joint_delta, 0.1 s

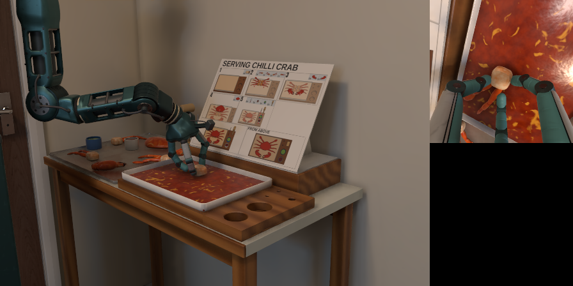R joints 37 -9 109 38 -59 130, 404 -144 59, 26 -1 -97, -96 -8 -26, 37, tips 0 -30 153, 24 14 152, -19 11 151. Torso joints 811. Base. Camera -135 -1235 434, 47 85 -25, 87 -49 -2

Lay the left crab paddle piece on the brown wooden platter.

R500500500500500500499t500499500i501500500m499500500 B500500500
